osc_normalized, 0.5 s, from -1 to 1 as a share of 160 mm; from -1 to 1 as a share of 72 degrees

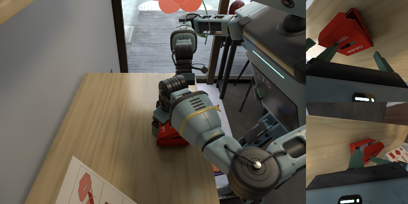R 387 -120 91, 10 57 -81, -7 82 57, 0. L 493 -23 90, 3 -25 -97, 81 57 -12, 108. Base. Camera 650 540 703, -15 -74 -65, -98 20 -1

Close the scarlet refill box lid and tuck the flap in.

[-0.105, 0.296, -0.048, 0.045, -0.053, 0.001, 1.00, 0.033, -0.161, -0.082, -0.149, 0.130, -0.381, -0.96, 0.000, 0.000, 0.000]
